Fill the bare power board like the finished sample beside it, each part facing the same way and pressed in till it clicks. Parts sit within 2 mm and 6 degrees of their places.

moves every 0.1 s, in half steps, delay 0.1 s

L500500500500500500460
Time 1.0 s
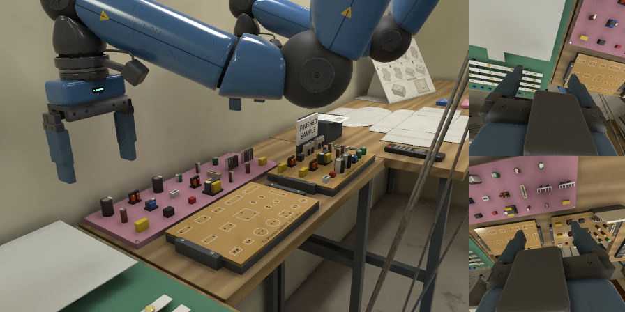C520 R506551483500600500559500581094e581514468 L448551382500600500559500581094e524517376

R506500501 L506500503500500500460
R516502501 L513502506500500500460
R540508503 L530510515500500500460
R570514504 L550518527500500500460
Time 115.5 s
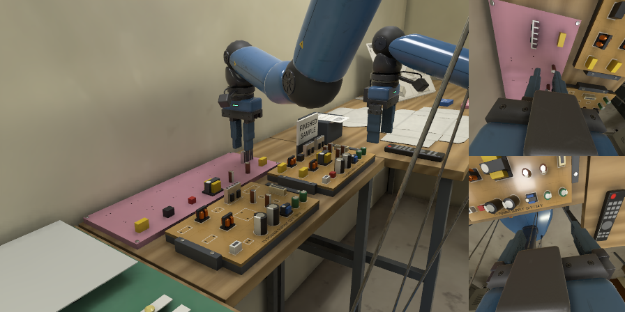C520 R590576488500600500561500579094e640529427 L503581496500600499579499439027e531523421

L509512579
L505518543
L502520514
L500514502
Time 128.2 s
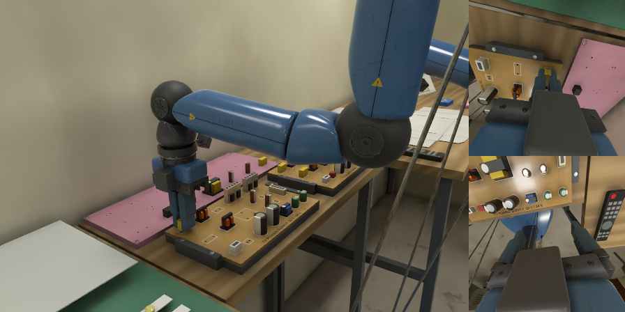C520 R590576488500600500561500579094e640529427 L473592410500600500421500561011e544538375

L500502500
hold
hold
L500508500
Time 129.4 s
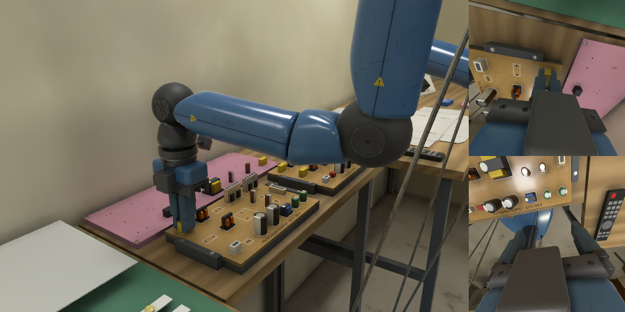C520 R591576488500600500561500579094e640529427 L473593410500600500421500561011e544538375

L500534500
L500538500
hold
hold
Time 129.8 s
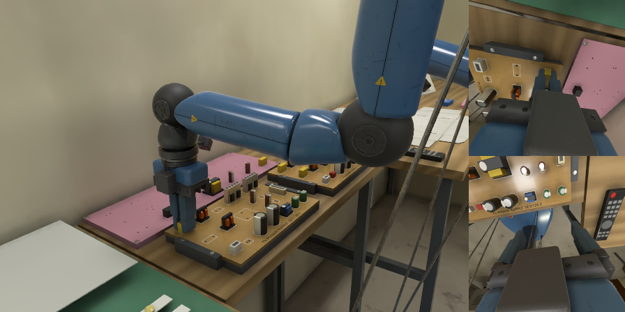C520 R591576488500600500561500579094e640529427 L473593410499600500421500561011e544538376

hold
L500526500
L500514500
L500506500
L500500500500500500510
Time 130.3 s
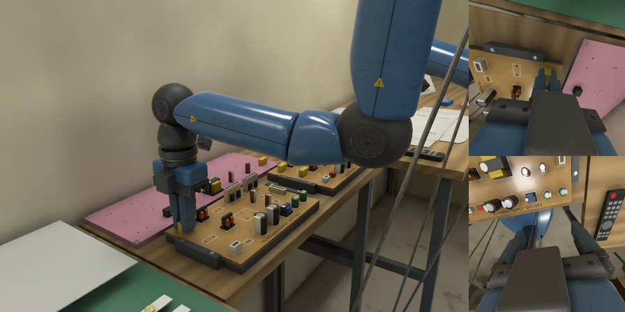C520 R590576488500600500561500579094e640529427 L473593410500600500421500561011e544538375

L500498500500500500508
hold
hold
L500498500500500500507
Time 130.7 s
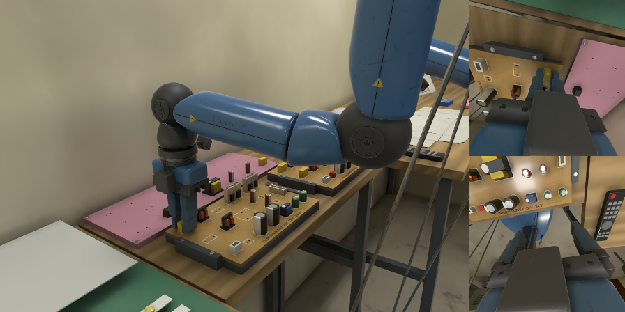C520 R590576488500600500561500579094e640529427 L473593410500600500421500561019e545538375

L500488500
L500474502
L494466509
L488466522
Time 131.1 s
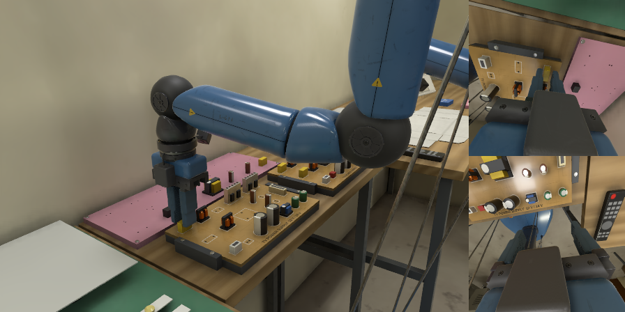C520 R590576488500600500561500579094e640529427 L472588411500600500421500561026e544538376

L471478552
L457494574
L457506574
L465514561
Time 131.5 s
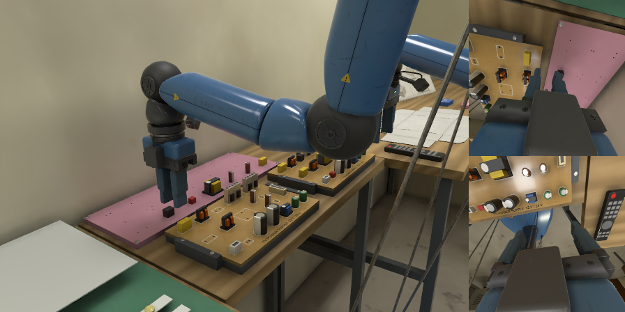C520 R590576488500600500561500579094e640529427 L464585425500600499421500561026e532536383

L480518535
L494520511
L502512500
hold
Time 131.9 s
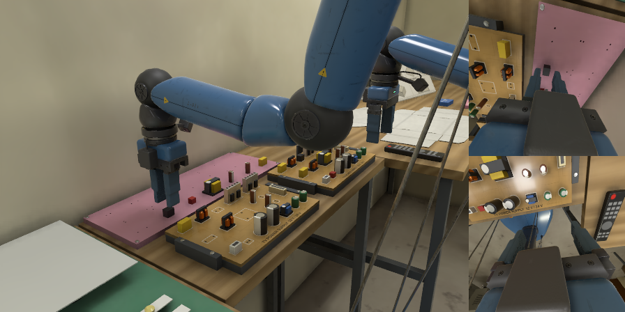C520 R590576488500600500561500579094e640529427 L462589429500600500421500561026e529535386

L500500500
hold
hold
hold
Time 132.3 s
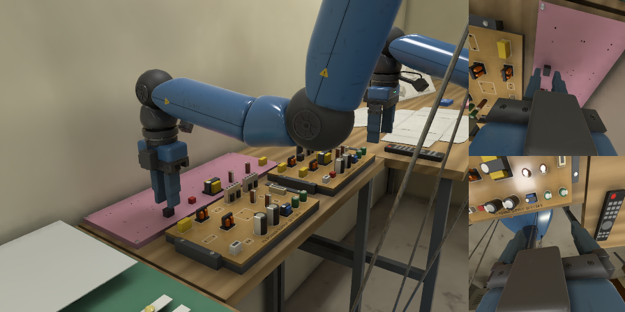C520 R590576488500600500561500579094e640529427 L462589429500600500421500561026e529535386

L500512498
L500522498
L500524500
L500522500
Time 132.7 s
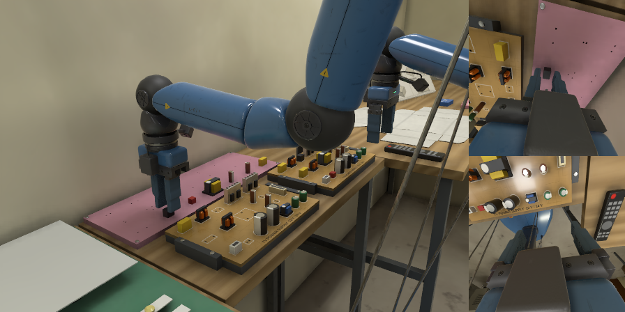C520 R590576488500600500561500579094e640529427 L462593429500600500421500561026e529535386

L500514502
L500508500
hold
hold
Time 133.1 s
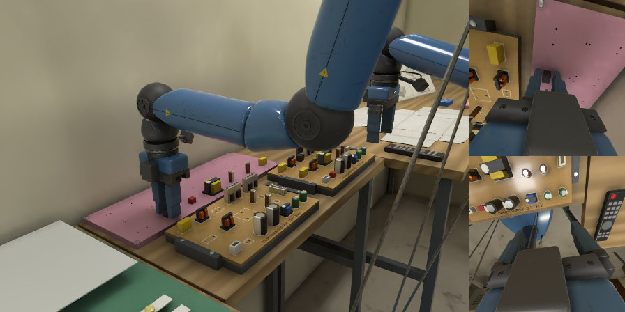C520 R590576488500600500561500579094e640529427 L462595429500600500421500561026e529535386

L500500500500500500485
hold
hold
hold
hold
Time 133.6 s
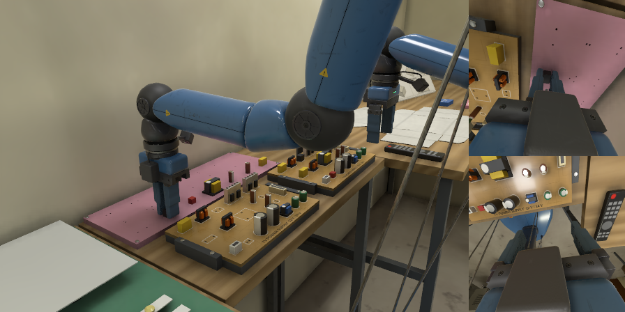C520 R590576488500600500561500579094e640529427 L462595429500600500421500561014e529535386

hold
hold
L500498500500500500496
L500498500500500500505
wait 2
L500486500
L502472500500500500490
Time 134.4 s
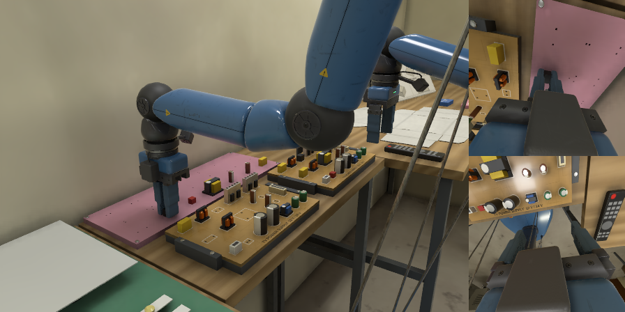C520 R590576488500600500561500579094e640529427 L462594429500600500421500561014e529535386

L512460500
L527454498
L555466499
L583482500
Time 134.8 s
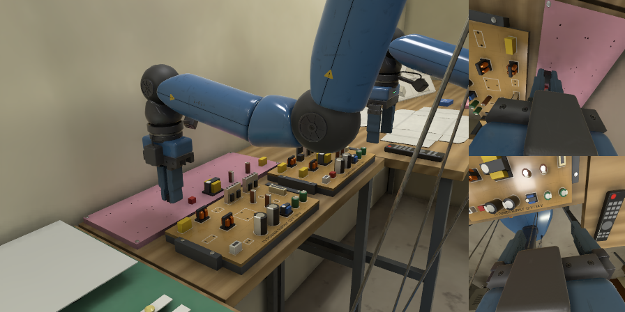C520 R590576488500600500561500579094e640529427 L468585429500600500421500561014e534536384

L594494497
L588500496
L559510498
L528520501
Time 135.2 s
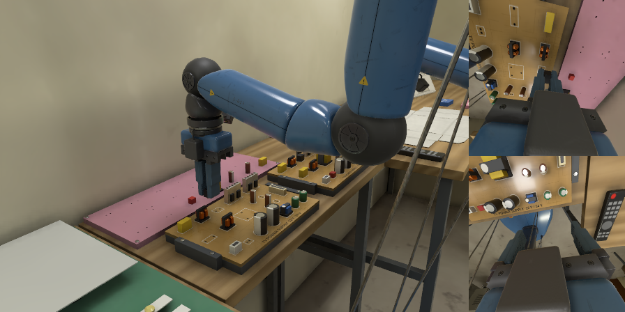C520 R590576488500600500561500579094e640529427 L486585429499600500421500561014e545538376

L510528502
L502528500
L500518500
L500510500
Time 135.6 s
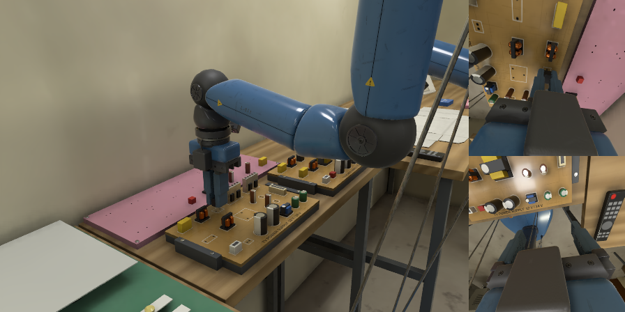C520 R590576488500600500561500579094e640529427 L487591429500600500421500561014e546538375

L500506500
L500504500
hold
L500504500
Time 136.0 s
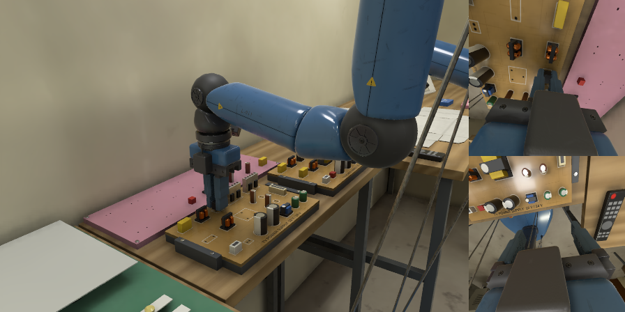C520 R590576488500600500561500579094e640529427 L487592429500600500421500561014e546538375

hold
hold
hold
L500508500
L500516500
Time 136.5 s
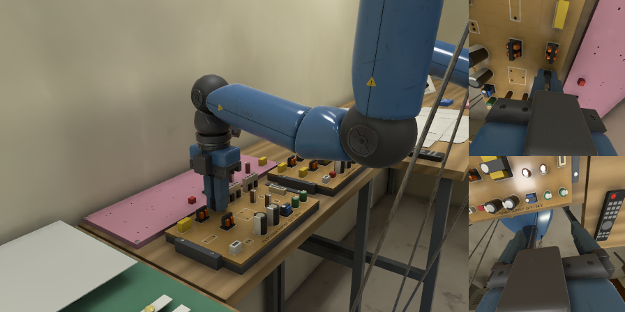C520 R590576488500600500561500579094e640529427 L487593429500600500421500561014e546538375

L500518500
L500522498
hold
hold
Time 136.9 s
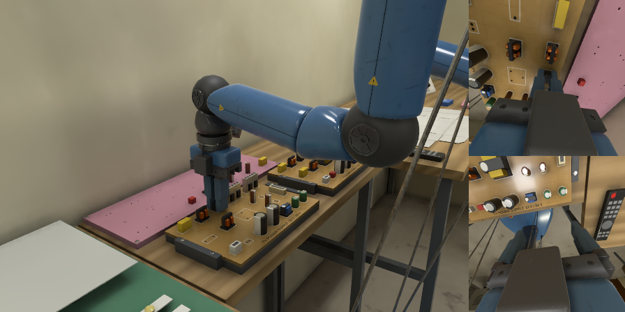C520 R591576488500600500561500579094e640529427 L487593429499600500421499561014e546538375

hold
hold
L500528498
L500532500
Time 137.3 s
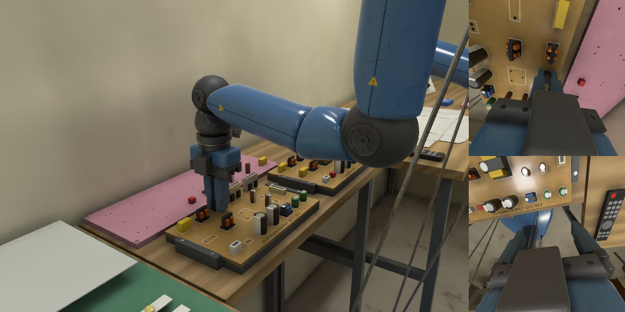C520 R591576488500600500561500579094e640529427 L487593429499600500421500561014e546538375

L500534500
L500536500
L500538500
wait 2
L500526500
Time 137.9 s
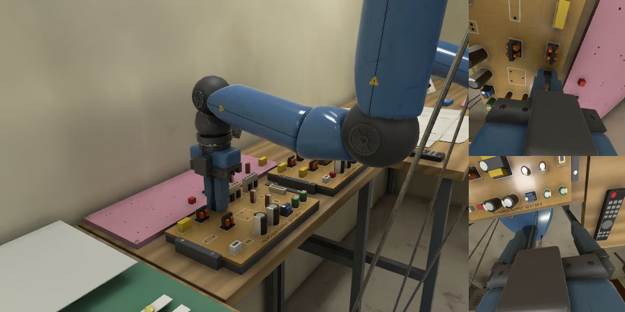C520 R591576488500600500561500579094e640529427 L487593429499600500421500561014e546538376

L500514500
L500506500
L500500500500500500510
L500498500500500500508
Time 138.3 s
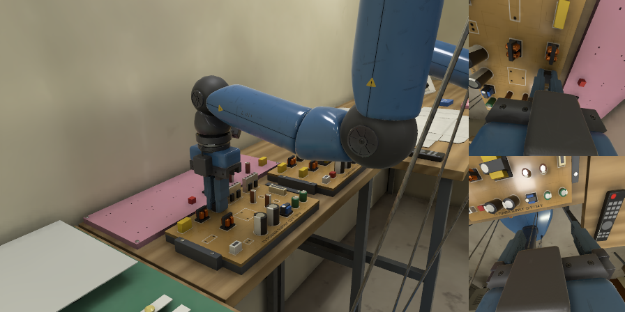C520 R590576488500600500561500579094e640529427 L487593429500600500421500561014e547538375

hold
hold
L500498500
L500488500
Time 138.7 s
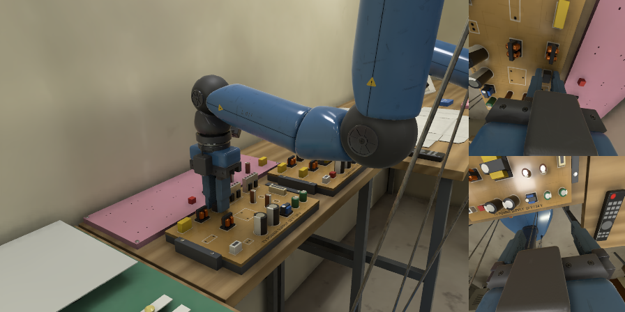C520 R590576488500600500561500579094e640529427 L487592429500600500421500561022e546538375

L498476502
L493472507
L483474515
L461484538
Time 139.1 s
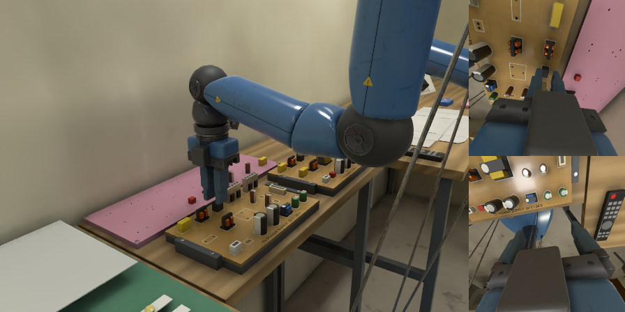C520 R590576488500600500561500579094e640529427 L486587431500600500421500561022e544538377

L442496555
L442504555
L452506545
L473512526
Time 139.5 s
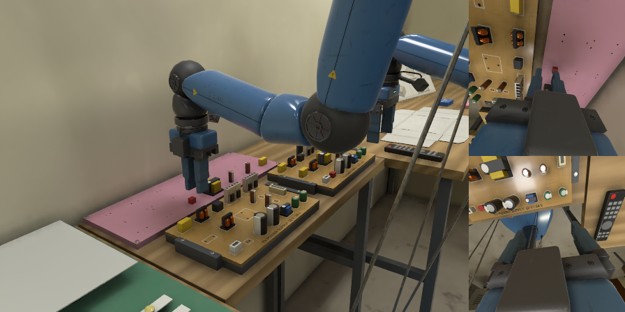C520 R590576489500600500561500579094e640529427 L474587442500600499421501561022e532536388

L492514509
L500510500
hold
hold
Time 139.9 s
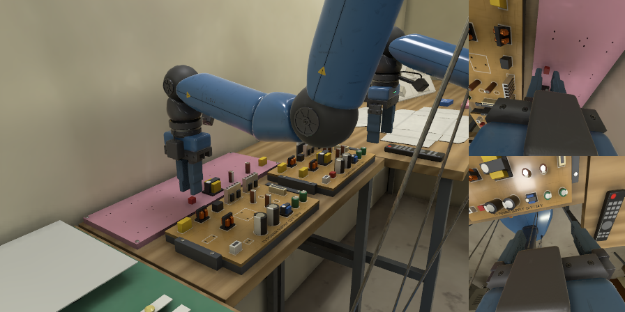C520 R590576488500600500561500579094e640529427 L473589443500600500421500561022e531535389

hold
L500512500
L502522500
L502524500
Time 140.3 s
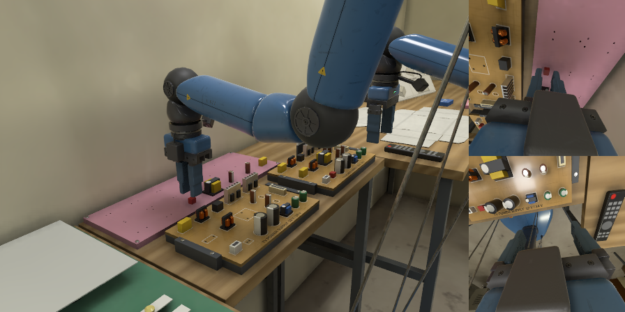C520 R590576488500600500561500579094e640529427 L473592443500600500421500561022e531535389

L500520500
L500514500
L500508500
hold
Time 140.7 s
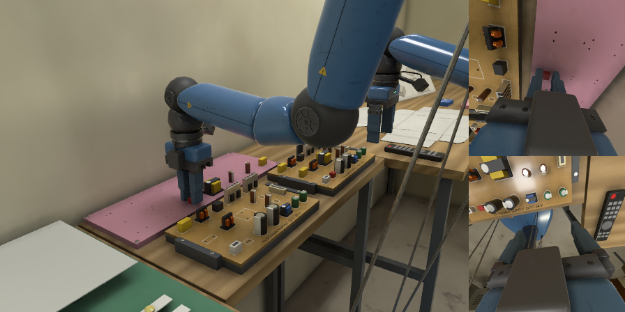C520 R590576488500600500561500579094e640529427 L473595443500600500421500561022e531535389

hold
L500500500500500500487
hold
hold
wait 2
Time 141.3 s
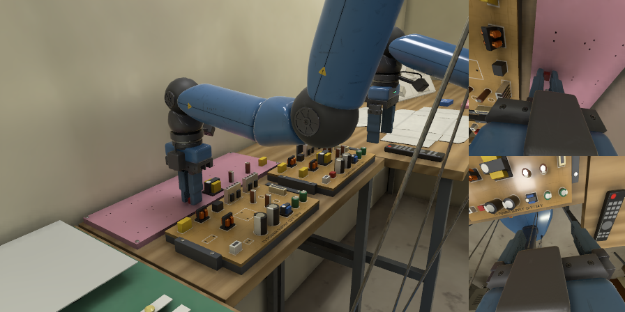C520 R590576488500600500561500579094e640529427 L473595443500600500421500561011e531535389

hold
hold
L500500500500500500497
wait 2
L500484500
L500468498500500500495
L506454489
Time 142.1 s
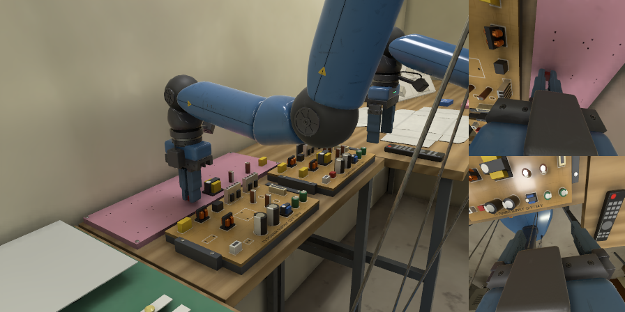C520 R590576488500600500561500579094e640529427 L472592443500600500421500561011e531535389

L516444476
L535448451
L551460423
L560478407
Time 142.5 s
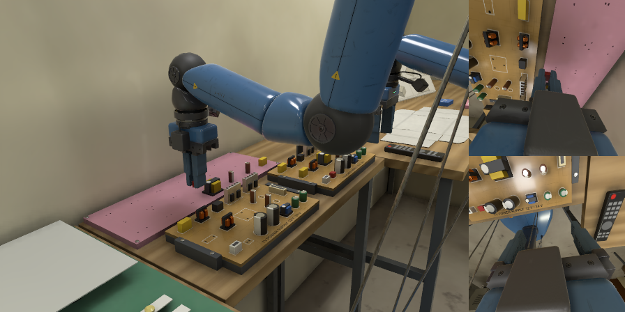C520 R590576489500600500561500579094e640529427 L480581433500600500421500561011e539537381

L563494403
L565502401
L565502403
L560506411
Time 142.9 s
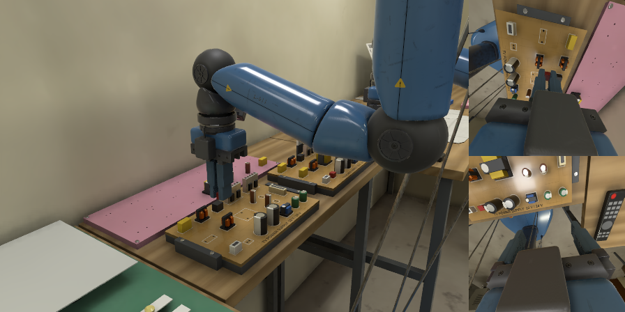C520 R590576488500600500561500579094e640529427 L494580411500600500421500561011e558538367

L552514419
L537528445
L519540473
L506542491
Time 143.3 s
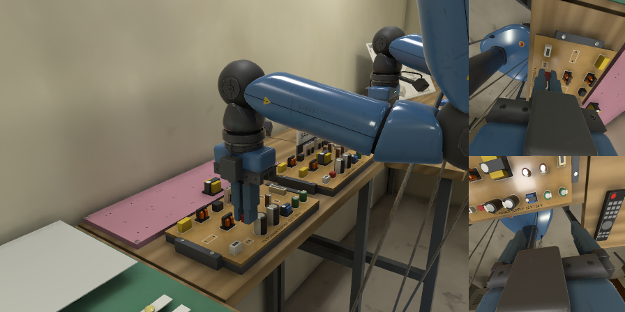C520 R590576488500600500561500579094e640529427 L502586398500600500421500561011e572534361

L500534498
L500522500
L500510500
L500504500
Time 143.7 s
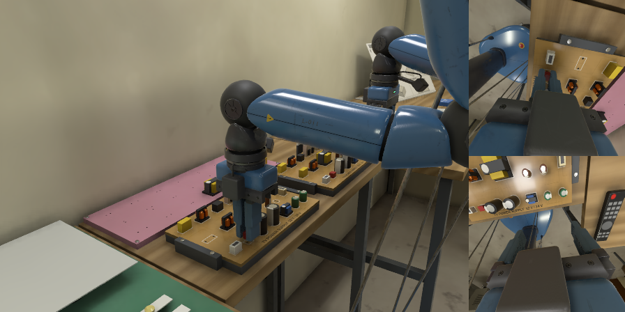C520 R590576488500600500561500579094e640529427 L502591398500600500421500561011e573534360

L500504500
L500504500
L500504500
hold
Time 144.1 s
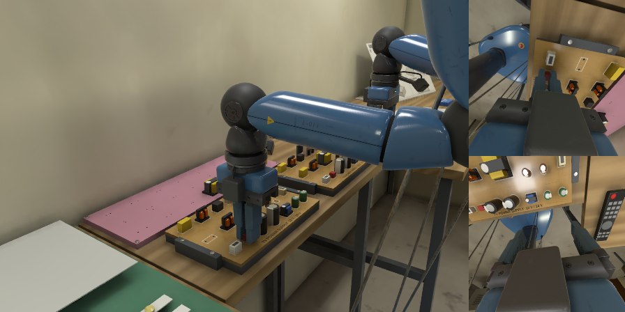C520 R590576488500600500561500579094e640529427 L502592398500600500421500561011e573534360

hold
hold
L500508500
L500516500
L500520500
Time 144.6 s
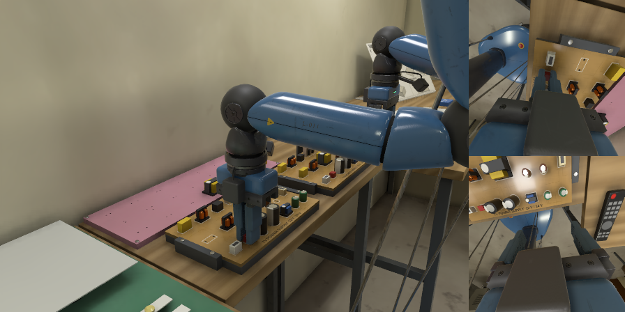C520 R590576488500600500561500579094e640529427 L502593398500600500421500561011e572534360

L500522500
hold
L500522500
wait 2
L500514500
